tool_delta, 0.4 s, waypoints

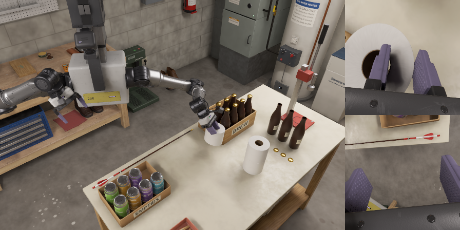R -423 766 929, 45 89 -9, -70 29 -65, 94. L 228 1075 1144, 55 77 -32, -50 0 -87, 33. Base. Camera 1264, 0 65 76, 100 1 0

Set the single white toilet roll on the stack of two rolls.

R500500500 L584502439497500507493 B500500500
